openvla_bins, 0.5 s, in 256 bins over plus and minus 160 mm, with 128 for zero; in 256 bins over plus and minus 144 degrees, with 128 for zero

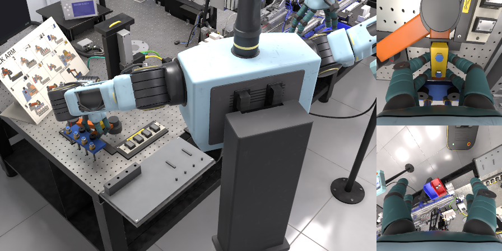R 399 -305 1365, 0 75 66, -95 20 -22, 112, tips 19 -66 131, 19 66 131, -19 66 131, -19 -66 131. L -342 27 1624, 0 75 66, 78 41 -46, 21, tips 19 18 130, 19 -19 131, -19 -20 131, -19 17 130. Base. Camera 1180, 0 -75 -67

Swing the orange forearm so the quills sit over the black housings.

128 128 128 128 128 128 255 128 128 128 128 128 128 128 128 128 128 128 128 141 126 130 128 120 121 13 128 128 128 128 128 128 128 128 128 128 128 128 128 128 128
